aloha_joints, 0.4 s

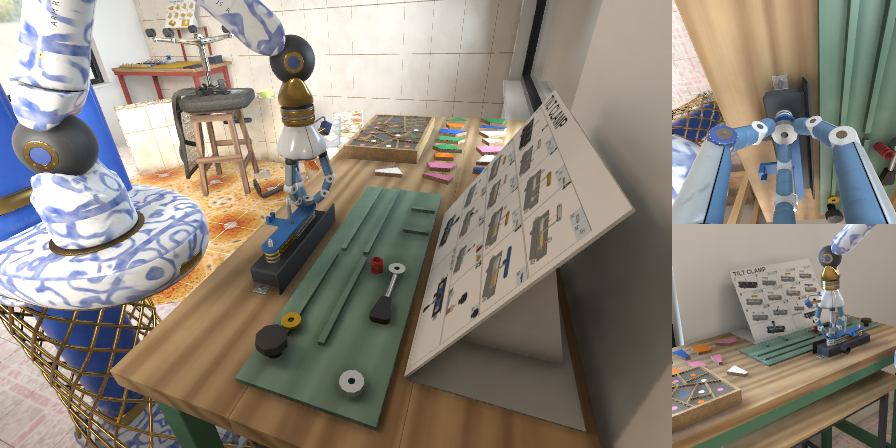R joints -31 20 0 116 0 45 69, 405 204 930, 0 0 -100, 79 -62 0, 23, tips 0 -19 146, 17 10 146, -17 10 147. Torso joints 521. Base. Camera 704 -356 1246, -34 79 -52, 93 36 -6
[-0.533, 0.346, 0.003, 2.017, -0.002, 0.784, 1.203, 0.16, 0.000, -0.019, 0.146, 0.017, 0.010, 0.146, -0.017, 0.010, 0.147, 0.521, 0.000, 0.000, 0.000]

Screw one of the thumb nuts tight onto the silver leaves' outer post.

[-0.695, 0.349, -0.181, 2.018, 0.083, 0.786, 2.038, 0.06, 0.000, -0.009, 0.142, 0.004, 0.002, 0.140, -0.003, 0.002, 0.139, 0.522, 0.000, 0.000, 0.000]
